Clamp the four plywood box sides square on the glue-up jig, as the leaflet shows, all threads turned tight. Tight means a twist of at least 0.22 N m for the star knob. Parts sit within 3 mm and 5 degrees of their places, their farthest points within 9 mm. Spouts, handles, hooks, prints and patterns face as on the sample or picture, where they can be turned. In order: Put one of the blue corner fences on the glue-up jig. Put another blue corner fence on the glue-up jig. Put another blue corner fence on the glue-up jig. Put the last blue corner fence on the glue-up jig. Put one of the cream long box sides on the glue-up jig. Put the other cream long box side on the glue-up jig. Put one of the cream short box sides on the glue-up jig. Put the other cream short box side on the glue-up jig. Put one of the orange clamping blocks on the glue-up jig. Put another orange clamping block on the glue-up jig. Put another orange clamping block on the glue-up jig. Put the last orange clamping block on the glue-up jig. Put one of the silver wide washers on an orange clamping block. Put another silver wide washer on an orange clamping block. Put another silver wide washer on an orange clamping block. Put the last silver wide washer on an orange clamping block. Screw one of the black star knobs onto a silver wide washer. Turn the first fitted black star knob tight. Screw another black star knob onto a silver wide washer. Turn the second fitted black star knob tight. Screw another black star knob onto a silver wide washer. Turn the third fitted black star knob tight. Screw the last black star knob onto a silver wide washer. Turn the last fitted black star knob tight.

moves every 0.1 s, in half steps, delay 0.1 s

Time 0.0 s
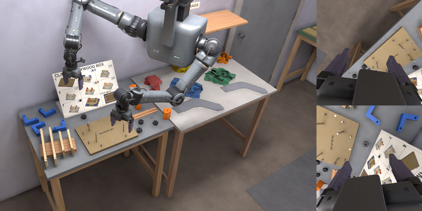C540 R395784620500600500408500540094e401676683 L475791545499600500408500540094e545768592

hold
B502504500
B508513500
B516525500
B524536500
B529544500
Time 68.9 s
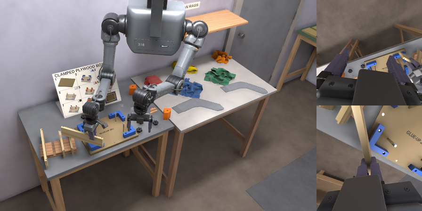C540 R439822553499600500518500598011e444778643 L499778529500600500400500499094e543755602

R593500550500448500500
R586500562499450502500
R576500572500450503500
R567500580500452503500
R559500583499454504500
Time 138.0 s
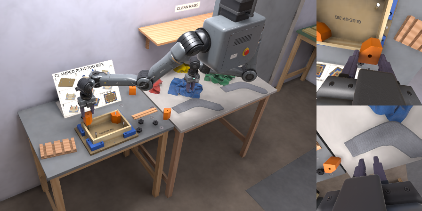C540 R581816673500600500592500540022e671768669 L419816593499600501417500444049e502751602

L500542500
L498550499
L498552499
L500552500
L500540500
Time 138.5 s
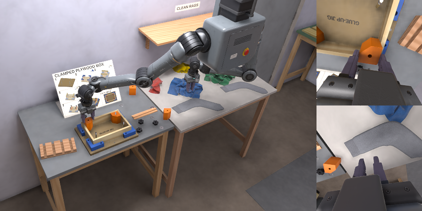C540 R581816673500600500592500540022e671768669 L419830593500600501417500444049e499748606

L500524500
L498510499
hold
hold
L500490500
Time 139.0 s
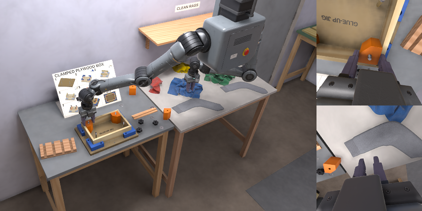C540 R581816673500600500592500540022e671768669 L419834593499600501417500444049e499747606

L500478500e508508496
L500468500e511510496
L500462500e508508496
L500458500e506508492
L500458500e505506491
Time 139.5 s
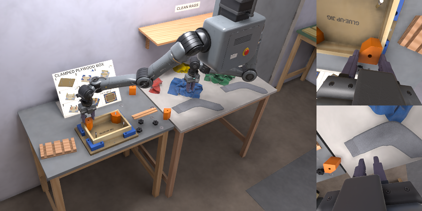C540 R581816673500600500592500540022e671768669 L419826593499600501417500444049e501749605

L500460500e502504488
L498460499e501504486
L498458499e501504483
L500458500
L500466500
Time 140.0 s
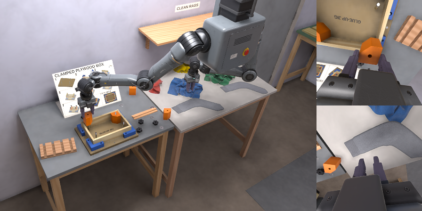C540 R581816673500600500592500540022e671768669 L419814593499600501417500444049e502751601

L500476500
L500488500
hold
hold
L500508500
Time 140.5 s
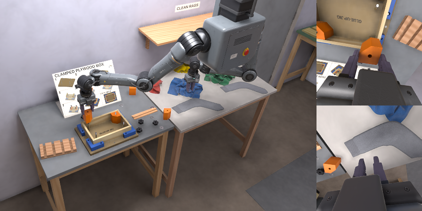C540 R581816673500600500592500540022e671768669 L419810593499600501417500444049e502751600

L500516500
L500520500
L500522500
L500526500
L500532500
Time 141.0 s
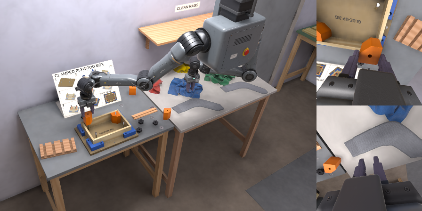C540 R581816673500600500592500540022e671768669 L419815593500600501417500444049e502751602

L500542500
L500550500
L499554502
L500552500
L498540499
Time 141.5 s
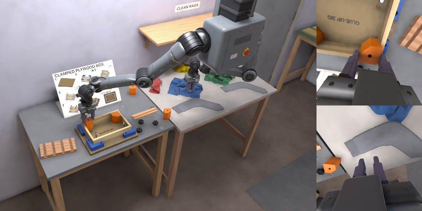C540 R581816673500600500592500540022e671768669 L419830594500600501417500444049e500748606

L498528499
L498512499
L500502500
hold
hold
L500500500500500500510
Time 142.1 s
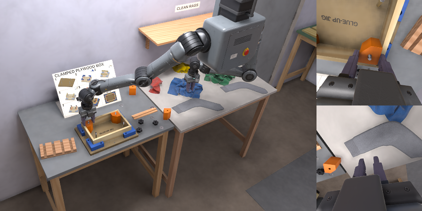C540 R581816673500600500592500540022e671768669 L419834593499600501417500444049e499747606

hold
hold
hold
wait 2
L502492501501500498514
L502478504500504500500
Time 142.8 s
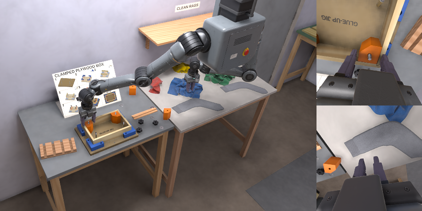C540 R581816673500600500592500540022e671768669 L419833593500600501417500444073e499747606

L509476515500514500500
L519486531500530500500
L528494548500548500500
L538498564500562500500
L542500572500570500500
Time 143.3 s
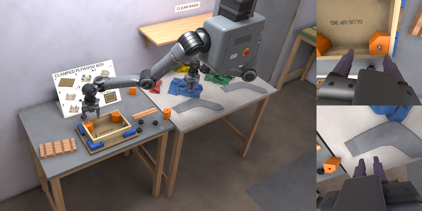C540 R581816673500600500592500540022e671768669 L424829604499600501403500476073e509755608

L543502574500572500500
L542502575500572500500
L542500575500572500500
L542500575500572500500
L543500574500572500500
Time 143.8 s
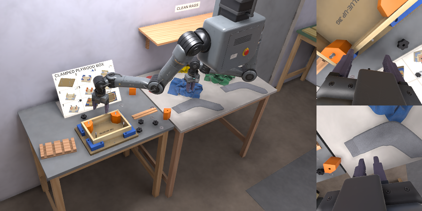C540 R581816673500600500592500540022e671768669 L435829623500600500407499538073e520761609

L543500574500572500500
L543502574500572500500
L541500574500572500500
L542500575501570498500
L542500575501570498500
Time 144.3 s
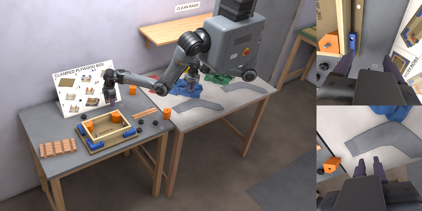C540 R581816673500600500592500540022e671768669 L447829643500600500454500589073e529764609

L542500575500572500500
L542500575500572500500
L541500574500572500500
L541500574500572500500
L543500574501572498500
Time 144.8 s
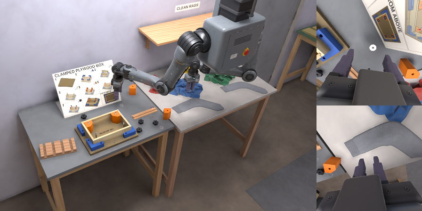C540 R581816673500600500592500540022e671768669 L460829666500600499528501596073e532765613

L542500575501572498500
L542500575502572501500
L544500576502572501500
L545500575501572498500
L542500572500570497500
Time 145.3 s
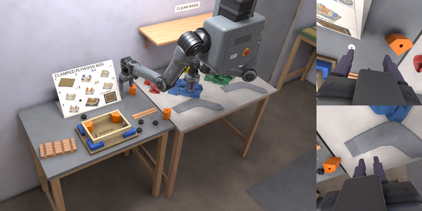C540 R581816673500600500592500540022e671768669 L471829685500600500579500561073e532763618

L536498567500564500500
L532504556500554500500
L527512543500542500500
L517520527501526498500
L507524513501512498500
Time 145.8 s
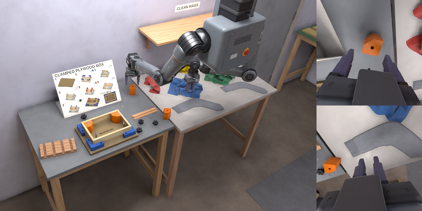C540 R581816673500600500592500540022e671768669 L479832701500600500599500512073e528759627

L502520504
hold
hold
hold
hold
L500510500502500501494
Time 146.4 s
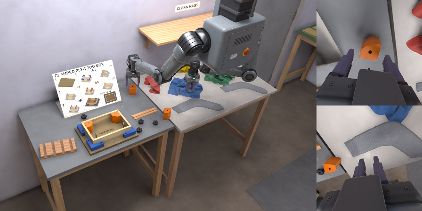C540 R581816673500600500592500540022e671768669 L480834701500600500599500511073e527758628

L501520498
L500522497
L498518499
L499510502
hold
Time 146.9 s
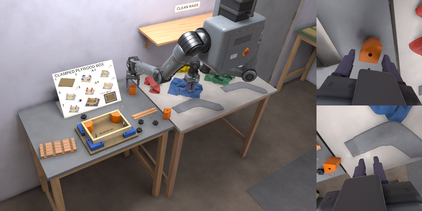C540 R581816673500600500592500540022e671768669 L480839701500600500599500511067e526758629

L500500500
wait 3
L500500500500500500460
L500500500500500500460
L500500500500500500460
hold
hold
L500500500500500500460
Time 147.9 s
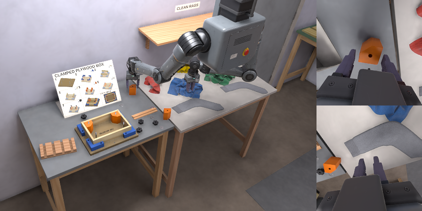C540 R581816673500600500592500540022e671768669 L480839701500600501599500511051e526758629

L500500500500500500490
L500500500500500500490
L500490500500500500490
L500474500
L500446500
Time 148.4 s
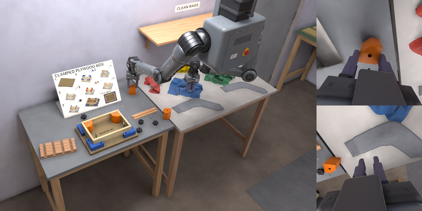C540 R581816673500600500592500540022e671768669 L480837701500600501599500511049e527758628

L500418500
L496402492498504499500
L492404475498508499500
L481420454500516500500
L475446429500524500500
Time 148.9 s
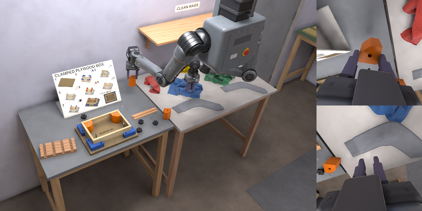C540 R581816673500600500592500540022e671768669 L478815697500600501600500506049e532761626

L468470412497528500500
L464490404497532500500
L464498401500534500500
L465500400500534500500e517508485
L464500401500534500500
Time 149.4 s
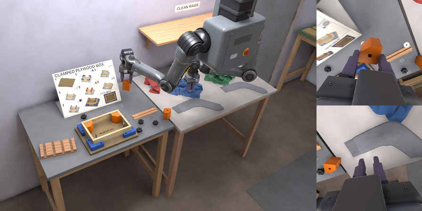C540 R581816673500600500592500540022e671768669 L469809669500600501597500474049e539765619

L463500403500534500500
L464500401497532500500
L465500400497532500500
L464500401500534500500
L463500403500534500500
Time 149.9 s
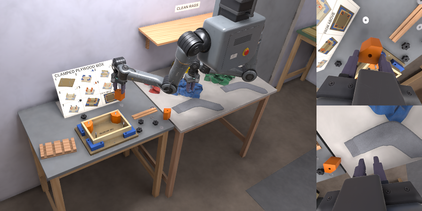C540 R581816673500600500592500540022e671768669 L459809642500600501583500445049e539765617

L464498401499534502500
L464498401499532502500
L464498401500530500500
L464500401500526500500
L464500401500520500500
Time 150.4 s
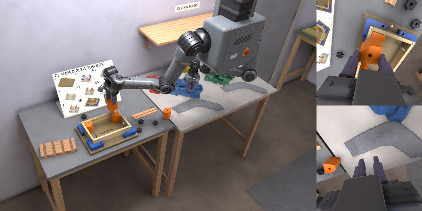C540 R581816673500600500592500540022e671768669 L449809615500600501564501423049e531764614

L464500401498516499500
L464498401499512502500
L462498400499506502500
L465498400500502500500
L464498401
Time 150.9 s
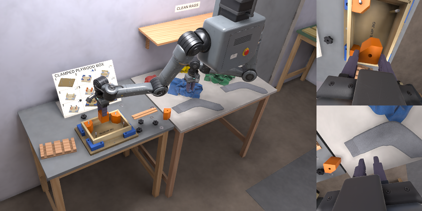C540 R581816673500600500592500540022e671768669 L440809590500600500556500417049e522762605

L466500411
L474502425
L482508449
L490516474
L498516490
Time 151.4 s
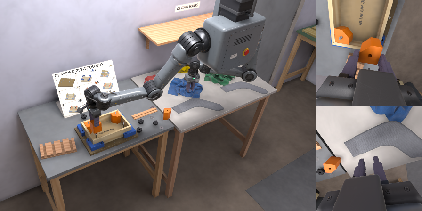C540 R581816673500600500592500540022e671768669 L433811570500600501556500417049e513758590

hold
hold
hold
hold
L500506500
L500514500
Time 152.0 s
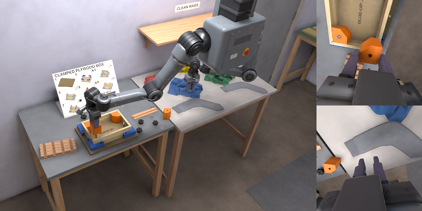C540 R581816673500600500592500540022e671768669 L433813569500600500556500417049e514758587

L500518500
L500520500
L500526500
L498534499
L497542500
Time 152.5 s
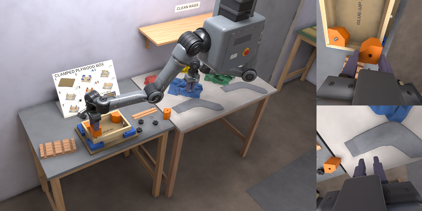C540 R581816673500600500592500540022e671768669 L433820569500600500556500417049e515758582

L499548502
L500550500
L500546500
L500536500
L500522500
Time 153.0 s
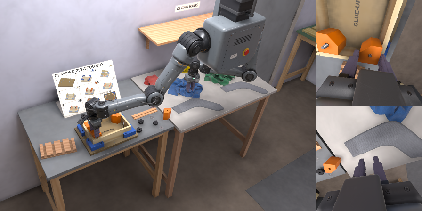C540 R581816673500600500592500540022e671768669 L433832570500600500556500417049e515757576

L500510500
L500502500
hold
hold
R503492503 L500500500500500500510
R511484509 L500496500
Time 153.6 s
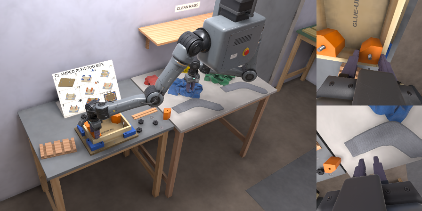C540 R581816673500600500592500540022e671768669 L433834569500600500556500417049e515757575

R531488522 L499480502
R549498535 L499462502500496500500
R565504547 L500446500500480500500
R574506555 L501440498500462500500
R577508557 L502460501498444499500
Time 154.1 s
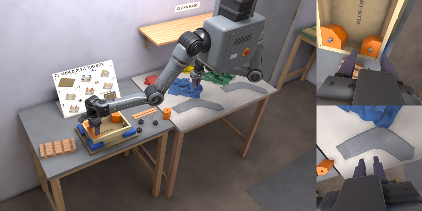C540 R593814682500600500592500540022e680766665 L432824569499600501565501424059e515758578

R576506556 L502484501498432499500
R568504550 L500496500500426500500
R556504542 L500500500500424500500
R537504530 L497500500500424500500
R523502519 L500500500500426500500
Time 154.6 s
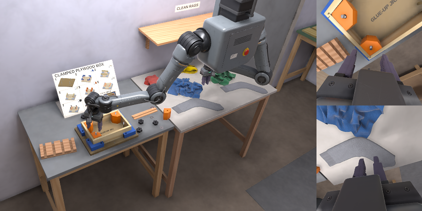C540 R612816696500600500592500540022e689760649 L433821569500600500599500487059e519761585

R511502509 L500500500500428500500
L500500500500426500500
L498500499500426500500
L500500500500426500500
L500500500498432499500
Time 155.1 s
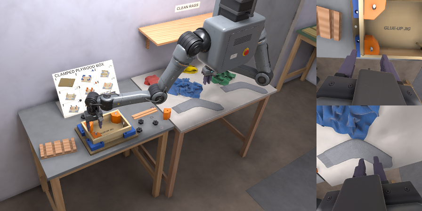C540 R613816697500600500592500540022e689760648 L432821569500600500587500549059e520762587

L500500500498442499500
L500500500500458500500
L500500500500474500500
L500500500500488500500
hold
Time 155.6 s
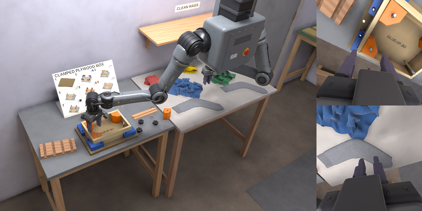C540 R613816697500600500592500540022e689760648 L433821569500600500559500581059e521762588

hold
B500501500
B497506497
B493516492
B487528486
R497500495 B483538482
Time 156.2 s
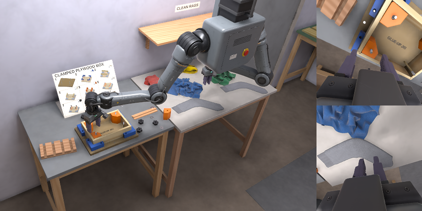C540 R612816693500600500592500538022e686760640 L430821568500600500560500580059e517762584

B479547477
B477553474
B475556472
B475557472
B475556472
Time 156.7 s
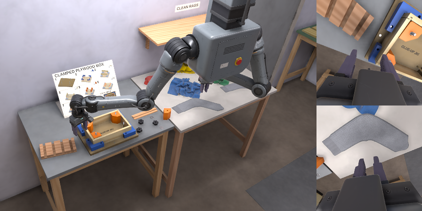C540 R603816666500600500596500529022e671760605 L409820559500600500568500574059e497762566

B477553474
B480547477
B483539481
B487529485
B492518491
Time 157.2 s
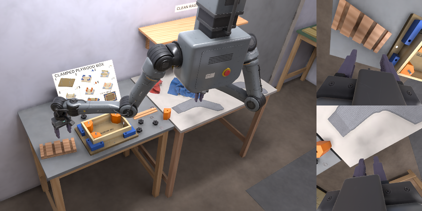C540 R591816642500600500598500521022e656760578 L389820553500600500574500567059e479762553

hold
hold
hold
hold
hold
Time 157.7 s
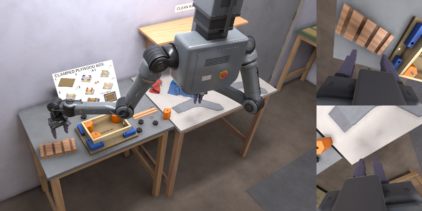C540 R591816640500600500598500520022e655760576 L388821553500600500575500567059e478762552

hold
hold
L505488504500502500535
L510476510500506500500
L526482531500516500500
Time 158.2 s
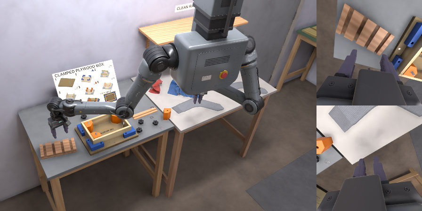C540 R590816640500600500598500520022e655760576 L388820553500600500575500566059e478762553

L544494554500528500500
L559500571500536500500
L567500580500542500500
L570500582500544500500
L570502582501544498500
